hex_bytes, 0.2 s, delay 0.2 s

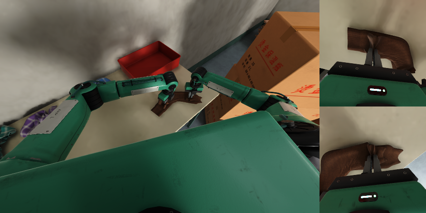R 227 662 468, 0 100 0, 100 0 -9, 6. L 35 619 396, -7 100 6, 64 0 77, 4. Base. Head -14 60. Camera 683, 0 87 49, 100 0 0

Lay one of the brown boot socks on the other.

7F1807808800800800EEA7E67E9877800800800FC8800800800800800
